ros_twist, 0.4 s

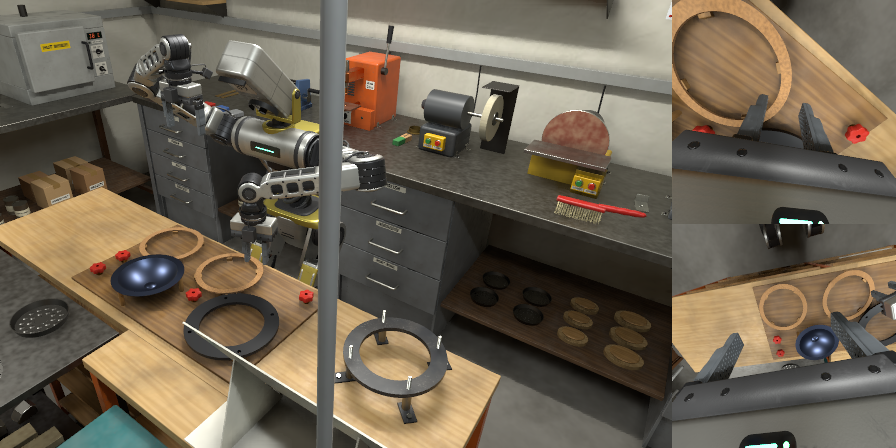R 327 -99 368, 0 0 -100, 0 100 0, 110. L 405 199 85, 0 0 -100, -33 95 0, 40. Base. Camera 1207 927 823, -74 -44 -51, -53 85 3

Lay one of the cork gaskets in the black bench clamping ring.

right_twist: {linear: {x: 0.000, y: 0.000, z: 0.000}, angular: {x: 0.00, y: 0.00, z: 0.00}}
right_gripper: {position: 0.110}
left_twist: {linear: {x: 0.000, y: 0.000, z: -0.008}, angular: {x: 0.00, y: -0.01, z: 0.01}}
left_gripper: {position: 0.040}
cmd_vel: {linear: {x: 0.000, y: 0.000}, angular: {z: 0.000}}
